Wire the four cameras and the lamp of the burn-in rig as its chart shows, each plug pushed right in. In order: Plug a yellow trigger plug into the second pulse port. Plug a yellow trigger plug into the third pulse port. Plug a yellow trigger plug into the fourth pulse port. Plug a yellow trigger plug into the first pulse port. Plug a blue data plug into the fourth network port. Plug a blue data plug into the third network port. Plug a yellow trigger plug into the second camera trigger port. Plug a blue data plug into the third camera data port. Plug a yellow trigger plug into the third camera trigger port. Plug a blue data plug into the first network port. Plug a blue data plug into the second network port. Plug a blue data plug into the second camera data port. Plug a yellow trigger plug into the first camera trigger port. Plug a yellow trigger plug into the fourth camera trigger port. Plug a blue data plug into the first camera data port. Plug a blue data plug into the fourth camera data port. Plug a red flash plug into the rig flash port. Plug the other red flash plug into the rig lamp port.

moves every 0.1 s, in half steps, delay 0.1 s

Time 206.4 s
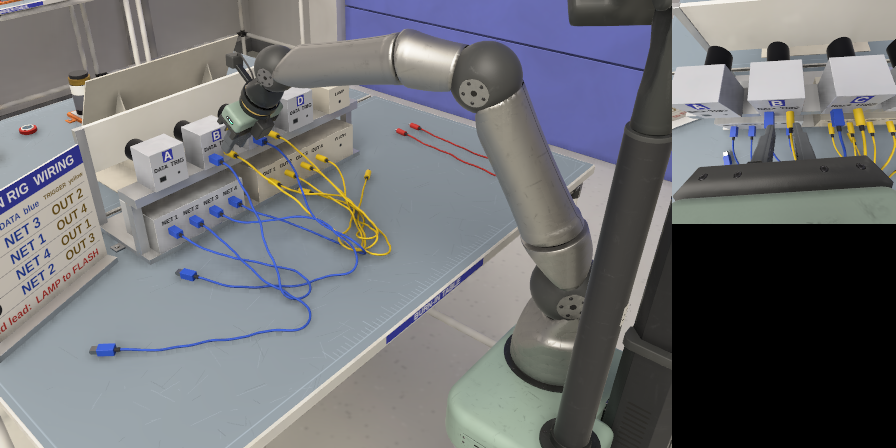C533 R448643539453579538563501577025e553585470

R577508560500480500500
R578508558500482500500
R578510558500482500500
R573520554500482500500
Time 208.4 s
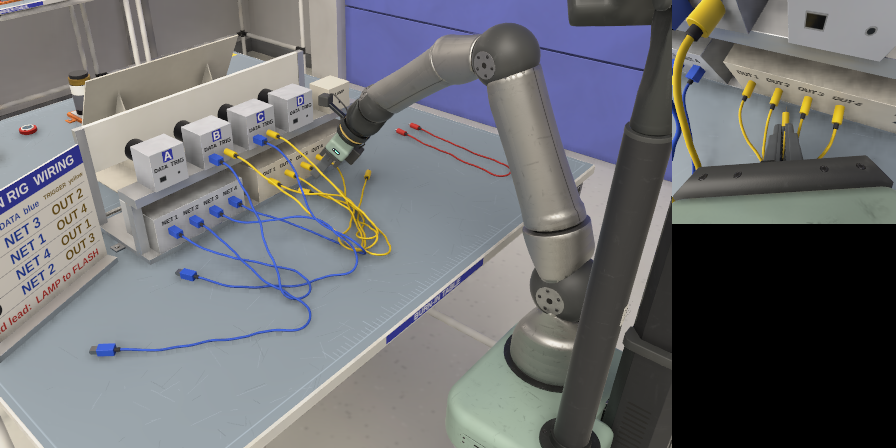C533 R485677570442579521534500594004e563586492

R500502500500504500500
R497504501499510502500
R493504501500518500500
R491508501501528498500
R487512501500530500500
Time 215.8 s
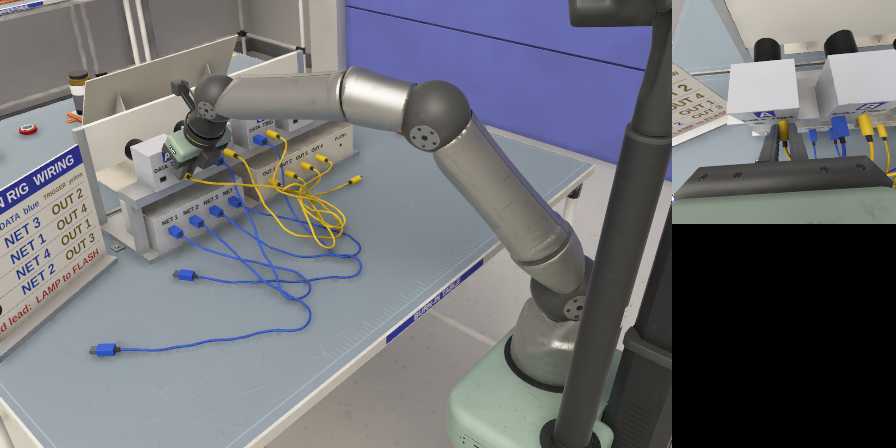C533 R424650523455580540567500574013e532596462

hold
hold
hold
R497502503502502501512
hold
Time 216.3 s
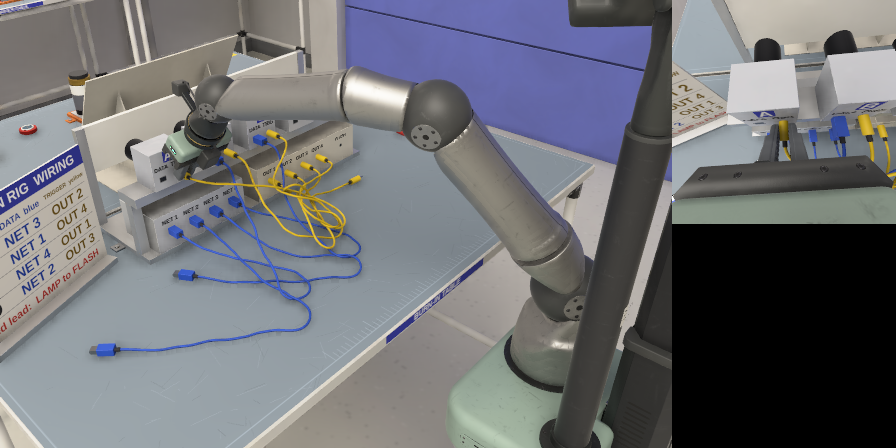C533 R424650523455580540567501574013e533596462

R497502503502500501500
hold
R506490496
R514474486
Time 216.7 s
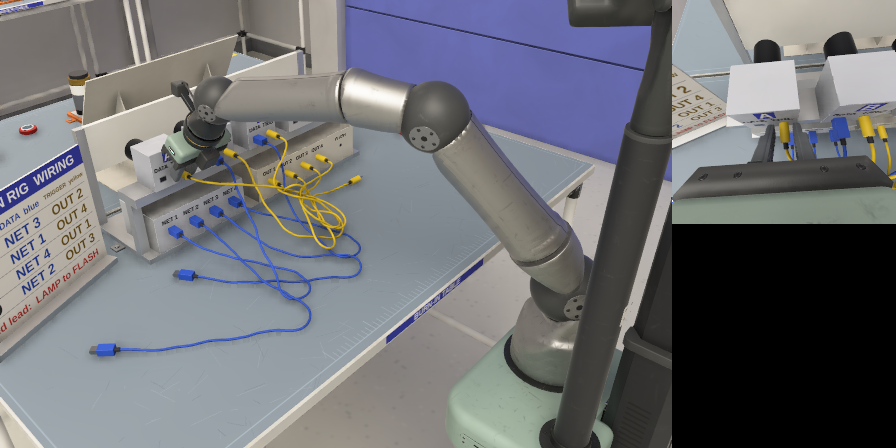C533 R424650523455579542568500573025e532596461

R534464490498506499500
R554468510496518498500
R564478529496528500500
R565494542496532500500
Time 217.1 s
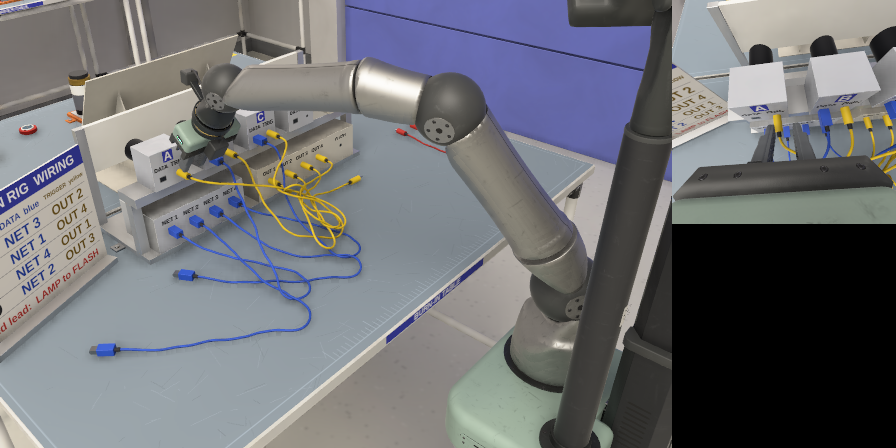C533 R431644523458580543572501569025e538592460

R564502550494534498500
R565504553494536498500
R565504553494536498500
R564504550494534498500e498500499
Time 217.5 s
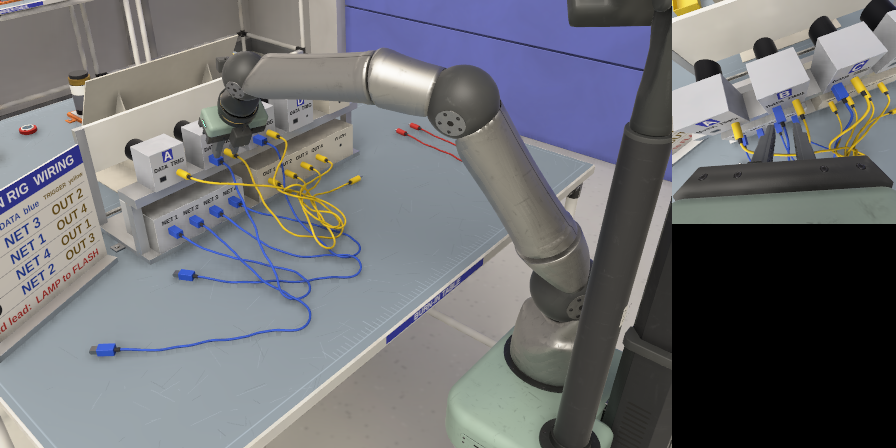C533 R445643533470582549588503548025e542590459

R564506550494534500500
R564506550494536500500
R565504553494536498500
R564504550494534498500
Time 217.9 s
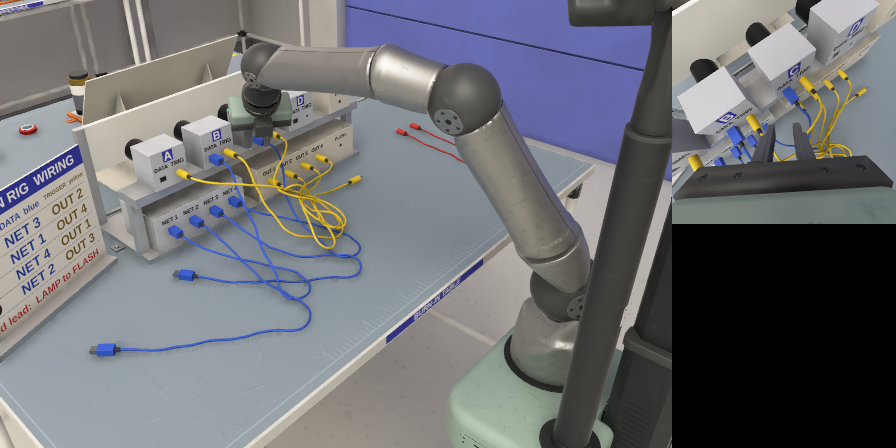C533 R460644544484584551597504523025e542590460

R564504548496534498500
R564508548496536498500
R562516548494536498500
R564526550494534500500
